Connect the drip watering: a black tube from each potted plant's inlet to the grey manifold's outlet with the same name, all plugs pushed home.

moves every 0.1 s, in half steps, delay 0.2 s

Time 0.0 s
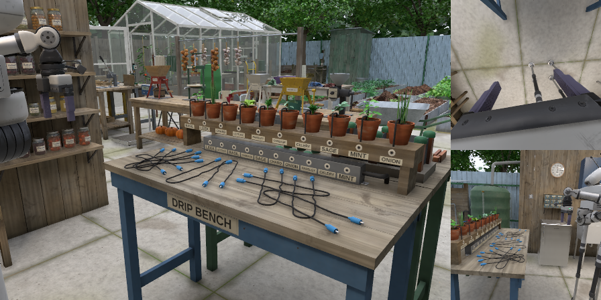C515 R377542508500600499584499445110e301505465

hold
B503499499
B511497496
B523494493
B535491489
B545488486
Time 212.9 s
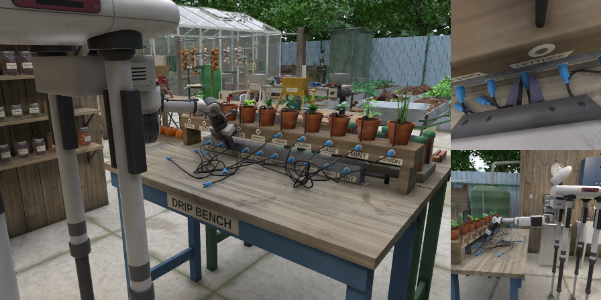C515 R509597620535585539575500433023e408539556

hold
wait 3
R494490492
R486480486500500500489
R473468481500496500500
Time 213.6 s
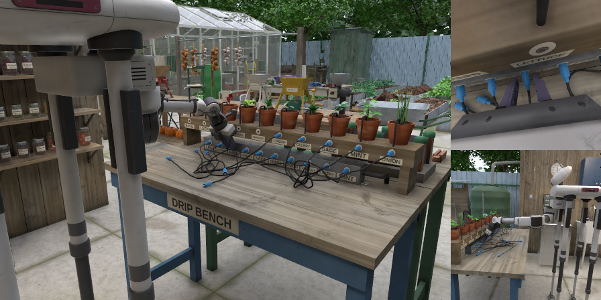C515 R509597620535585539575500433031e408539555

R459466481500488500500
R434478498498470502500e463474479
R413494519496454502500e469478481
R407512535496446502500e476490485
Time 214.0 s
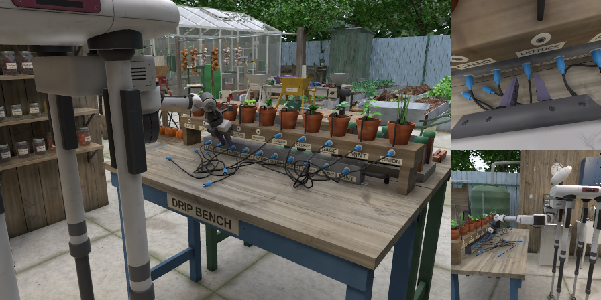C515 R504591616534585541577500436028e403536553

R417522542496448500500e488500492
R447536540498462500500
R475544533500476502500
R493540530500488502500
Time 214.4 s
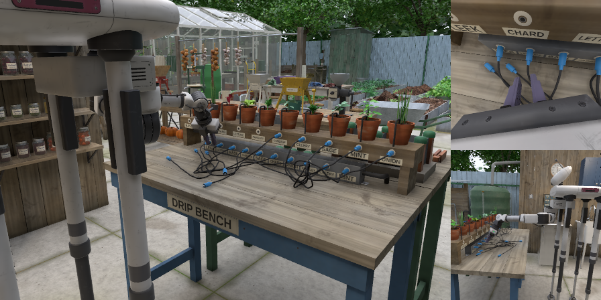C515 R485593622516586548595500468020e398533550

R495530530
R495516530
R495506530500500500516
R497502524
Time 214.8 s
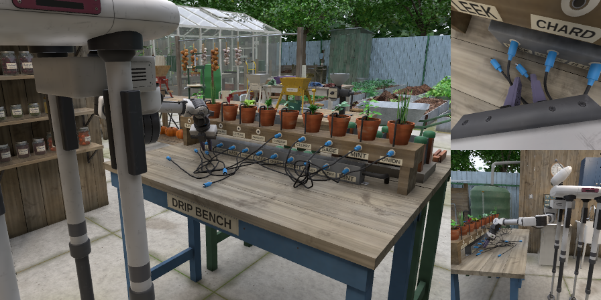C515 R482601629510587549598500479020e401538552

R496502516
R498500510
Re500496500
hold
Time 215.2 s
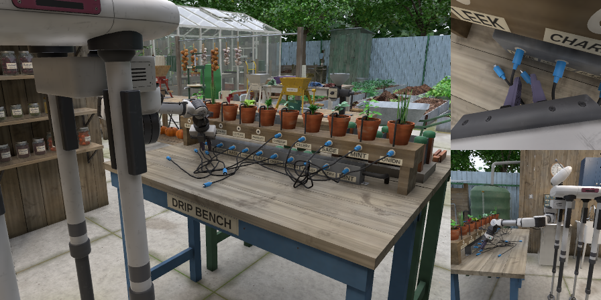C515 R481602634510587549598500479020e403539553

hold
hold
hold
hold
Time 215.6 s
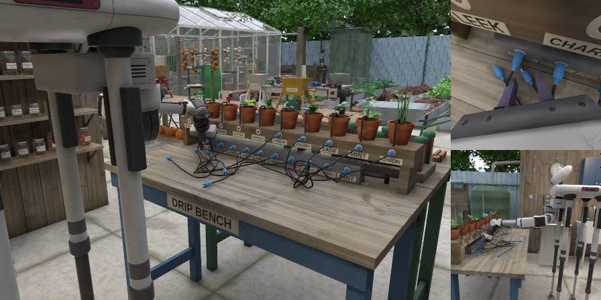C515 R481602635510587549598500479036e403539553

R496504500
R496510502
R496518504
R496524504
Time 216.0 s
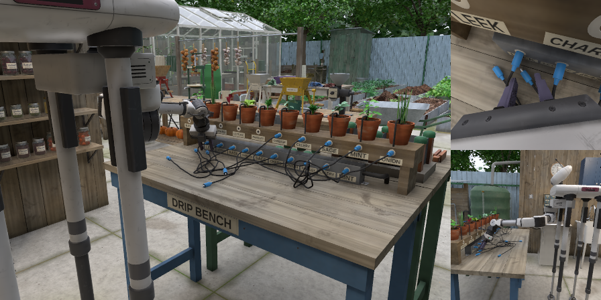C515 R481602635510587549598500479036e403539553

R498522504
R498518504
hold
hold
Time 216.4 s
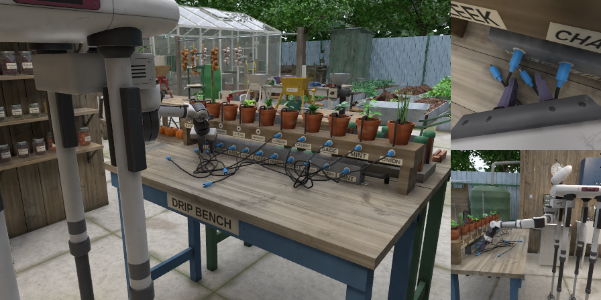C515 R481605636510587549598500479036e404541553

R498504500500500498464
hold
hold
hold
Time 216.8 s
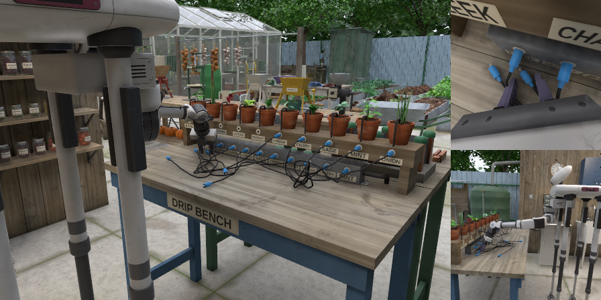C515 R481606636511586549598500479036e404542553

hold
hold
hold
hold
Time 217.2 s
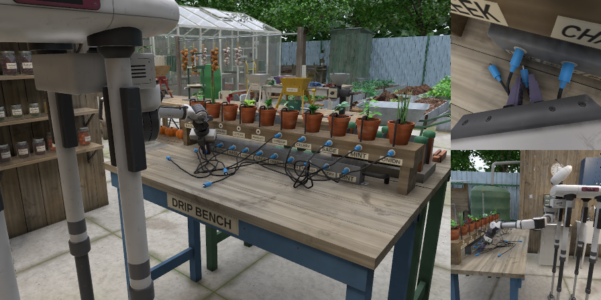C515 R481607636511586549598500479013e403542553

R500500494
R502498486
R501490476498502502500
R501480468500506502500
R499464466500510500500e474474487
R499448466500512500500
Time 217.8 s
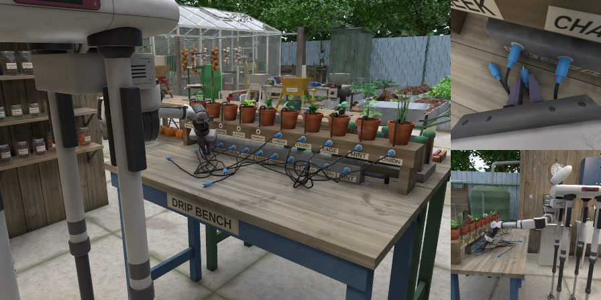C515 R481606634511587549598500479013e402541553

R499428474498514500500
R501414482498514500500e484452486
R500404488500514500500e490448488
R502402490500516500500e488458486
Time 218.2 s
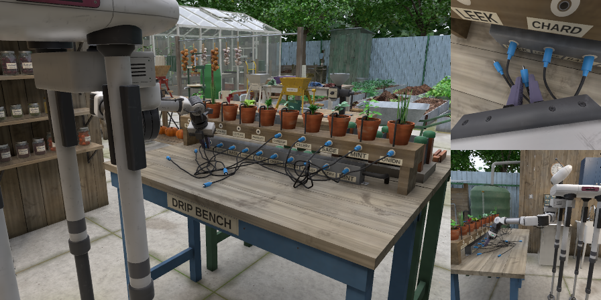C515 R481595626515587548596500470013e397535549

R504418488500524500500e490470488
R506440488500534500500e488482488
R512470492500540500500
R518496499500540500500
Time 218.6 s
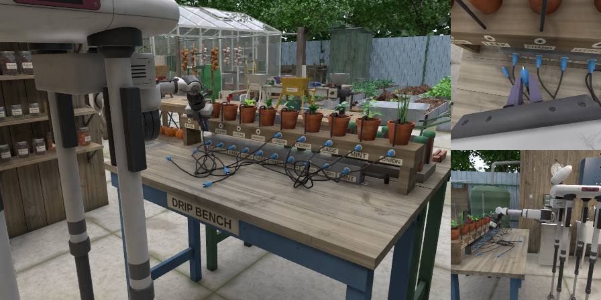C515 R481575624521587545591500458013e394526547

R524514511498528500500
R525520519498514500500
R519516519500506500500
R512512516
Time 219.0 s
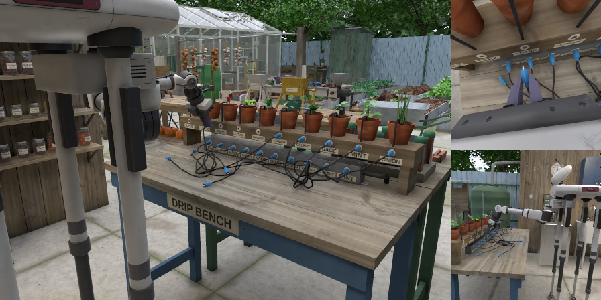C515 R484572623532587539577500437013e394528547

R506506508
hold
hold
hold
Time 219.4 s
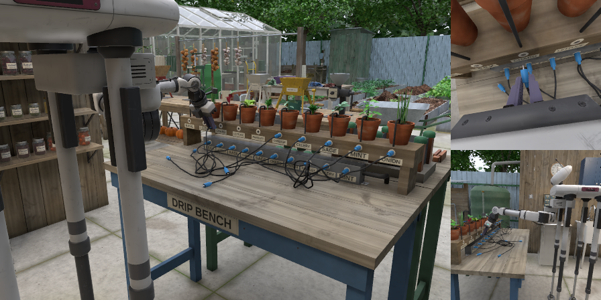C515 R488575627533587537575500433013e398531550

hold
R510500506502498500500
R518500511504498498500e516494510
R522500513502498498500
R518500513502498498500
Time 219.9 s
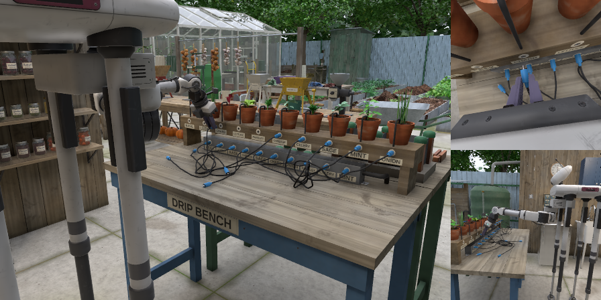C515 R490575628533586538575500434013e398531550

R516500516
R514500516
R512498514
R512498516
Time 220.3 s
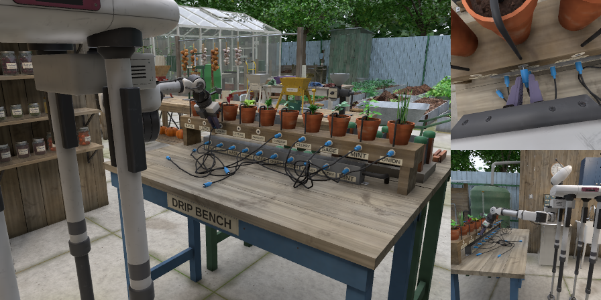C515 R493575630533586539576500435013e402531552

hold
R510500514
hold
hold
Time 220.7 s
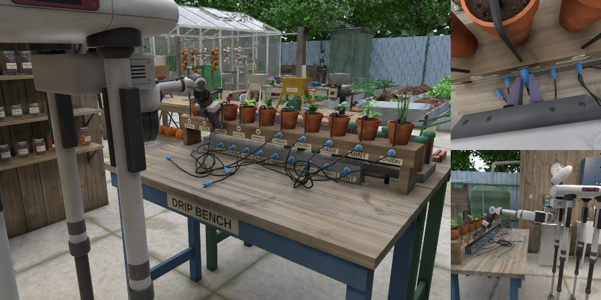C515 R494575631533587538576500435013e404530553

R515498518
R519498521
R521498523
R521498525
R521498525
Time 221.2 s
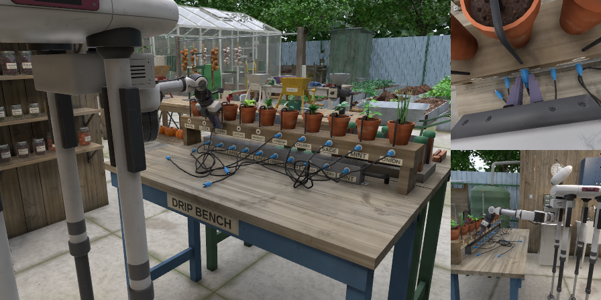C515 R494575632532587537576500435013e405530554

hold
hold
R519500521
R510500512
R502502502e478500489
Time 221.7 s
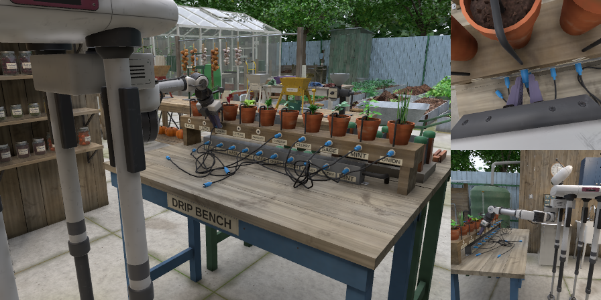C515 R494575632531588536576500435013e406530554

R500502500
R500502500
hold
hold
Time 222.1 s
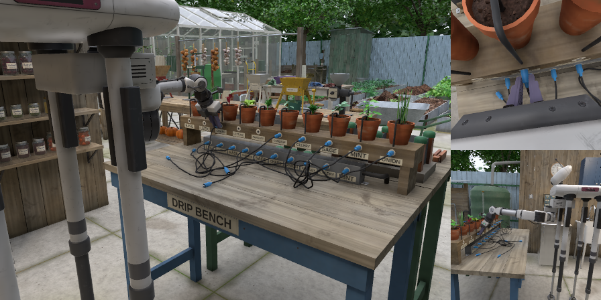C515 R494575632533586539576500435013e404530553

R500502500500500500518
hold
hold
hold
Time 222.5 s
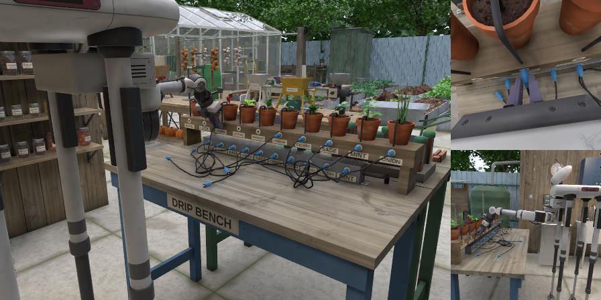C515 R494575632533586539576500435013e404530553

R500500500
hold
hold
hold
R496494496
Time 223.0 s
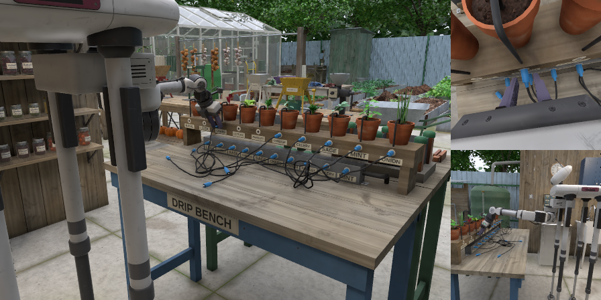C515 R494575632533586539576500435031e403530553

R492488490
R480478485500496500500
R467474483500490500500
R446478488500478500500
R424490498498464500500e461476471
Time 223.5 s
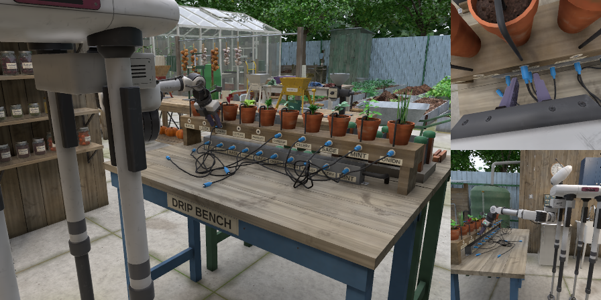C515 R492573630533586540577500436031e401529551

R412506517498450500500e471478477
R411526531498442500500e486488488
R429550538498448500500e500506502
R449572540498458500500e512526514
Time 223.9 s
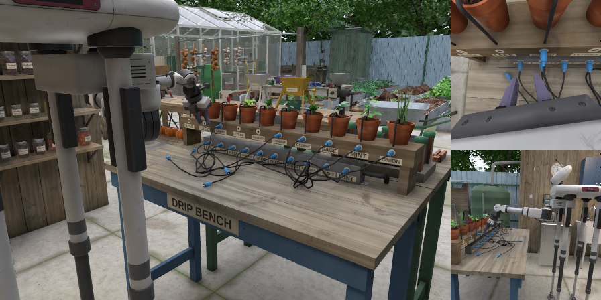C515 R480570629525586545588500452031e394525546

R473588535500470500500e517540518
R489588526500482500500e519540517
R496568516500490500500
R496542510500494502500
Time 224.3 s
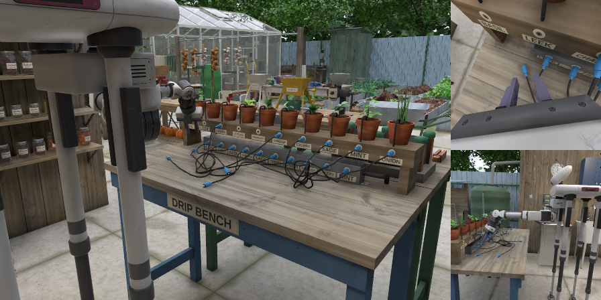C515 R466582637507587550599500486031e395529548

R500518504
R502506500500500500500
hold
hold
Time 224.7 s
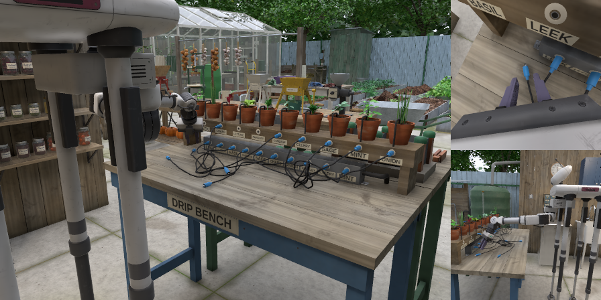C515 R465595640503587550600500493031e397534550

hold
R498514506496502500500
R498528512492502500500
R501542518492502500500
R503546518494504500500e520520513
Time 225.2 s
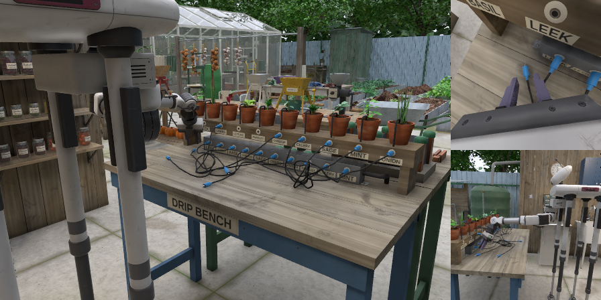C515 R465596641503587549600500493031e398535550

R500538514496502500500
R500524510
R500512504
hold
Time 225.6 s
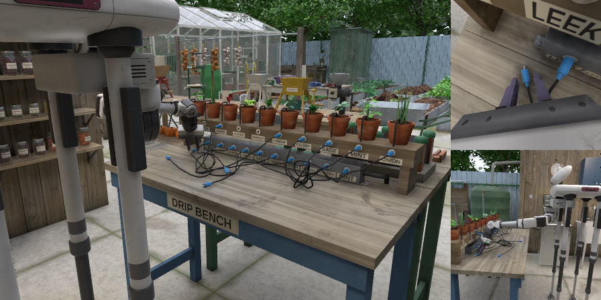C515 R465605644504589545600500491031e402539552

hold
R500500500500500500469
hold
hold
hold
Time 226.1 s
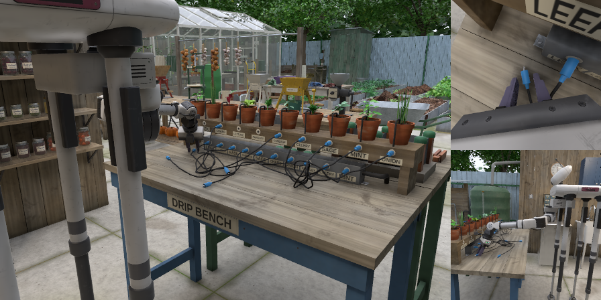C515 R465607645504589544600500491031e402540553

hold
hold
hold
hold
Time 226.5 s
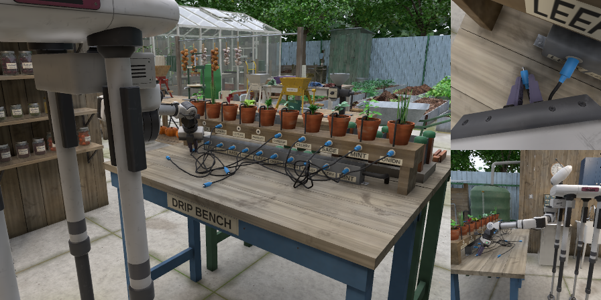C515 R465607645504589544600500491013e402540553

R496494494
R490486486
R483470480500502500500
R479452477
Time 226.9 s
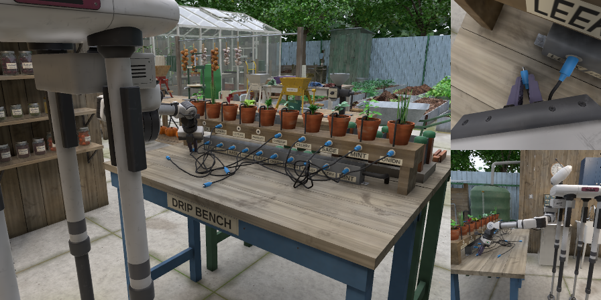C515 R465606644504590544600500491013e402540552

R481426481500504500500e471458481
R490404486500508500500e479444483
R496392490500516500500e483444482
R500392492502526500500
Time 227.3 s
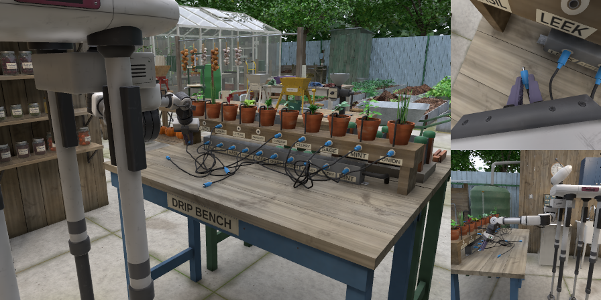C515 R461593640505589545599500488013e396535549

R506412496504540500500
R510442500504552500500
R516474506504558498500
R520500509504556496500e498530502
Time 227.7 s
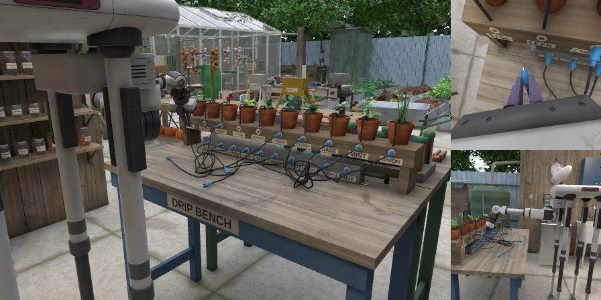C515 R461573638516588544594500465013e392526545

R525516519504540498500
R527520525502524500500
R525520523502510500500
R517514518
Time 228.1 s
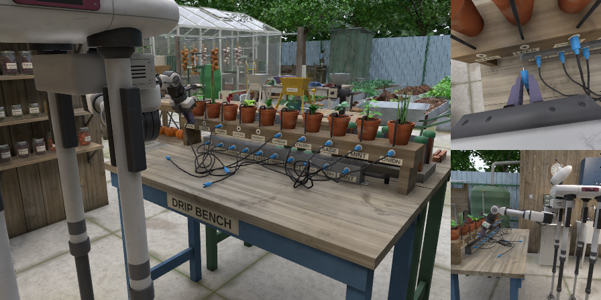C515 R466572641532587538576500436013e393531546

R506506510
R502502502500500500500
hold
hold
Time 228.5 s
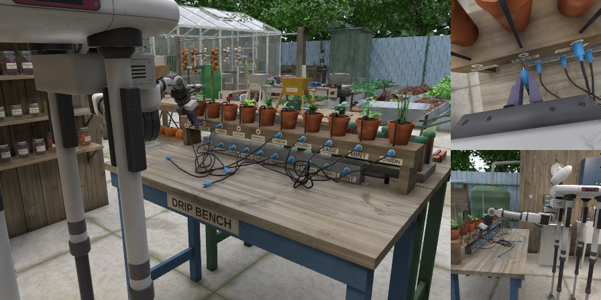C515 R469575644533587538575500434013e397533549

hold
R508500506504500498500
R518502511506500494500
R522504515506500494500
R519504517506500496500
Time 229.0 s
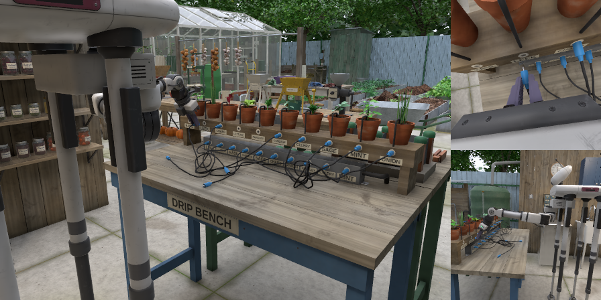C515 R469575645534586538575500434013e397534549

R516502516
R514500516e518494511
R512500514
R510500514
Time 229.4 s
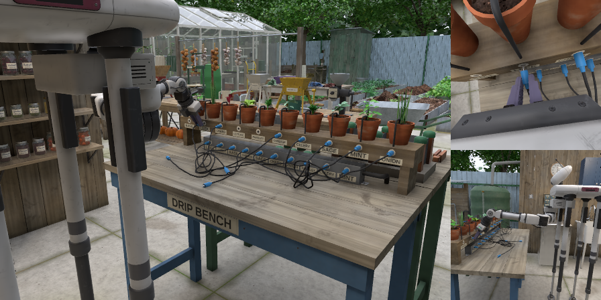C515 R474576648537583541575500434013e399536551

hold
R508500512
hold
hold
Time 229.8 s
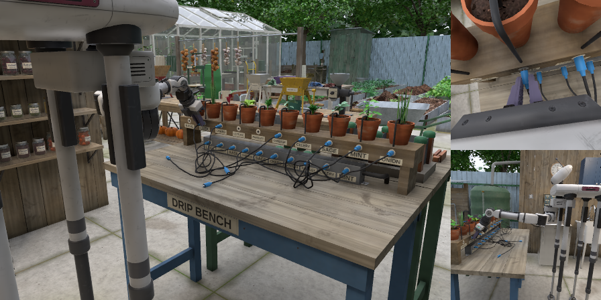C515 R474576649536584540575500433013e401535552

R512498516
R517496520
R519496521
R519498521
hold
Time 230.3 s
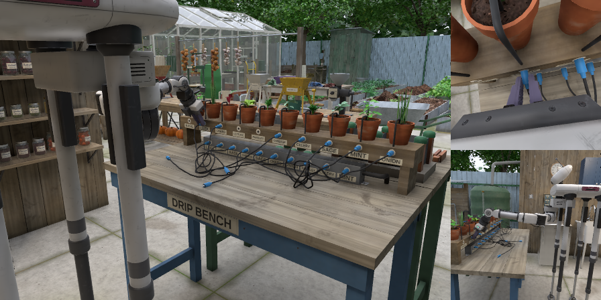C515 R475576650535585539575500433013e403535553

hold
hold
R517500520
R508500510
R500502500
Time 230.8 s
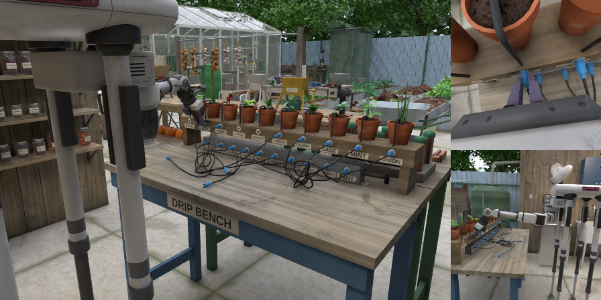C515 R475575650535585539575500433013e404535553

R498502498
hold
hold
R500502498498500500519
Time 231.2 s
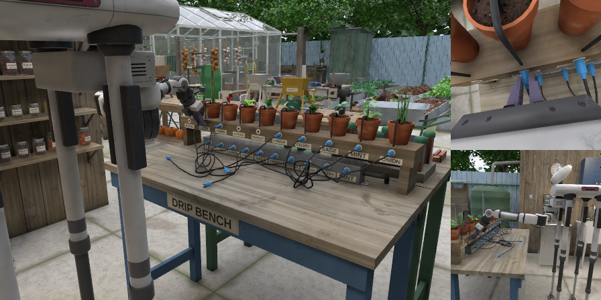C515 R475575650536583541575500434013e402536552

hold
hold
R498502498500500500500
hold
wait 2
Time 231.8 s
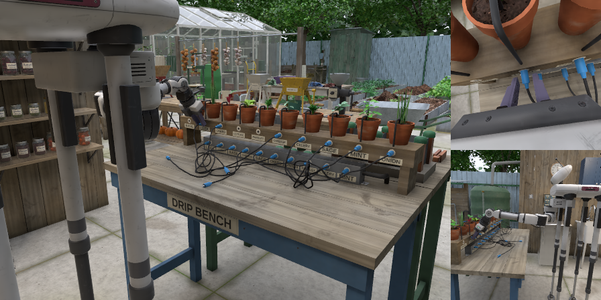C515 R475576650537583542575500434032e401536552

hold
R496494496
R492486490
R487476478500504500500
R487470466500510500500e474484485
R494474448500526500500e465490477
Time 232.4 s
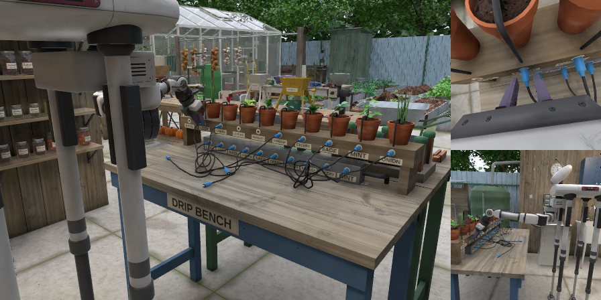C515 R474574649536583541575500434032e400535551

R506484430498542502500
R519496415498558502500
R531502407498570502500
R535506405498576502500e496524498
